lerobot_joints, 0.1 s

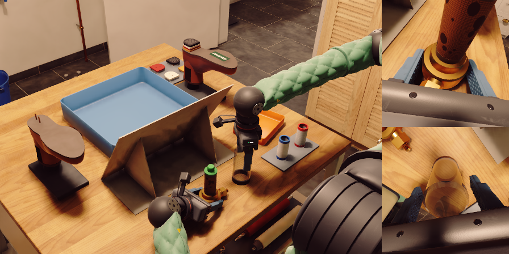R joints 69 48 -91 125 -111 85 23, 576 -143 91, 0 0 -100, 83 -56 0, 76. L joints 2 20 -22 115 -106 69 -57, 575 3 21, 8 -90 -42, -100 -9 0, 68. Torso joints 747. Camera -67 692 993, 58 -55 -60, -69 -73 1
{"right_j1.pos": 69.2, "right_j2.pos": 48.1, "right_j3.pos": -90.6, "right_j4.pos": 125.5, "right_j5.pos": -111.2, "right_j6.pos": 85.3, "right_j7.pos": 22.7, "right_grip.pos": 69, "left_j1.pos": 2.1, "left_j2.pos": 20.3, "left_j3.pos": -21.7, "left_j4.pos": 115.5, "left_j5.pos": -105.9, "left_j6.pos": 69.2, "left_j7.pos": -57.2, "left_grip.pos": 61, "t1.pos": 747.2}

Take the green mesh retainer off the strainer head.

{"right_j1.pos": 71.0, "right_j2.pos": 48.5, "right_j3.pos": -89.0, "right_j4.pos": 126.8, "right_j5.pos": -108.5, "right_j6.pos": 87.2, "right_j7.pos": 23.1, "right_grip.pos": 69, "left_j1.pos": 2.1, "left_j2.pos": 20.3, "left_j3.pos": -21.9, "left_j4.pos": 115.4, "left_j5.pos": -106.2, "left_j6.pos": 69.2, "left_j7.pos": -57.2, "left_grip.pos": 52, "t1.pos": 747.3}
